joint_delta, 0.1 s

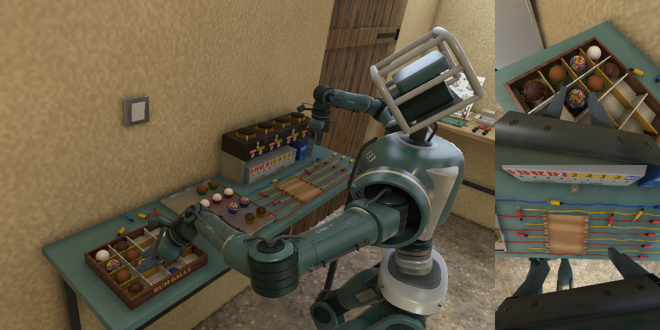R joints 96 72 -80 123 -80 103 -128, 357 -302 177, 0 -1 -100, 0 -100 1, 110. L joints 82 65 -99 99 41 -58 -101, 573 411 43, 61 28 -74, 43 -90 1, 40. Torso joints 378. Base. Camera 51 992 731, 36 -82 -45, -89 -45 10

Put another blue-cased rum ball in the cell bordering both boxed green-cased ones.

L500500500500500499500499 B500500500
